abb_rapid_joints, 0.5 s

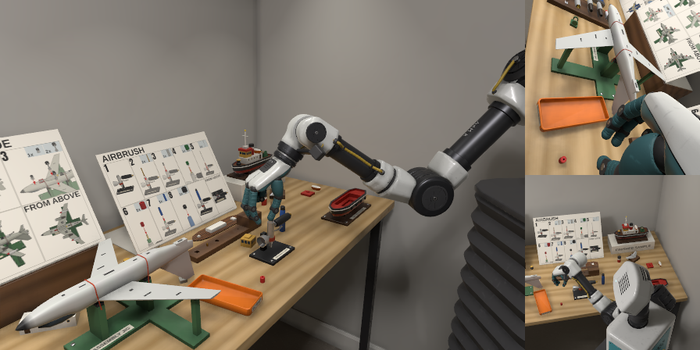R joints 35 -1 90 10 -88 -15, 595 -192 170, 0 0 -100, 95 31 0, 18, tips 15 31 124, 24 65 125, 6 64 125, -10 40 66, -21 39 59. Torso joints 399. Base. Camera 641 625 538, -5 -95 -31, -100 5 0
MoveAbsJ [34.6,-0.9,89.5,9.8,-87.6,-15.3], vmax, fine, tool0;
g_MoveTo 18.2;
Set_thumb [15.2,31.2,123.9];
Set_index [23.8,64.6,125.3];
Set_middle [6.5,64.2,125.3];
Set_ring [-10.0,40.1,65.8];
Set_little [-21.5,38.9,59.1];
Set_torso [399.5];
Set_base [0.0,0.0,0.0];

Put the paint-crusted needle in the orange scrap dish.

MoveAbsJ [33.8,18.4,92.8,32.2,-90.9,-18.2], vmax, fine, tool0;
g_MoveTo 20.3;
Set_thumb [15.4,28.7,124.4];
Set_index [23.9,64.8,125.3];
Set_middle [6.5,64.6,125.6];
Set_ring [-10.1,40.5,65.6];
Set_little [-20.9,39.1,58.8];
